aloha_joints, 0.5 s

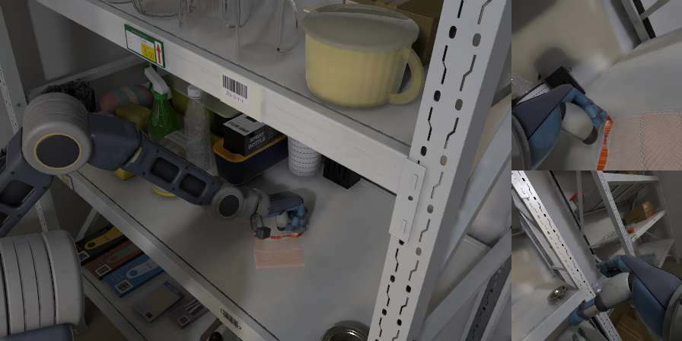R joints 76 23 -33 137 93 97 -78, 333 -473 99, 92 34 -18, 36 -93 11, 81, tips 13 -10 103, 18 89 104, 3 90 105, -11 90 102. L joints -32 37 -5 97 22 -16 2, 803 -177 8, 34 -30 -89, -92 7 -38, 0, tips 18 -37 68, 15 -39 104, 5 -36 63, -8 -34 56. Torso joints 393. Camera 131 -701 779, 57 57 -59, 71 -70 2
[-0.554, 0.645, -0.093, 1.697, 0.388, -0.276, 0.040, 0.00, 0.018, -0.037, 0.068, 0.015, -0.039, 0.104, 0.005, -0.036, 0.063, -0.008, -0.034, 0.056, 1.325, 0.399, -0.573, 2.394, 1.625, 1.696, -1.358, 1.00, 0.013, -0.010, 0.103, 0.018, 0.089, 0.104, 0.003, 0.090, 0.105, -0.011, 0.090, 0.102, 0.393]

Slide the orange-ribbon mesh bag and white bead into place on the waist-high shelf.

[-0.137, 0.868, 0.521, 1.392, -0.161, -0.076, 0.019, 0.00, 0.018, -0.037, 0.068, 0.014, -0.045, 0.105, 0.005, -0.036, 0.063, -0.008, -0.034, 0.056, 1.324, 0.397, -0.573, 2.395, 1.625, 1.694, -1.357, 1.00, 0.013, -0.010, 0.103, 0.018, 0.089, 0.104, 0.003, 0.090, 0.105, -0.011, 0.090, 0.102, 0.393]
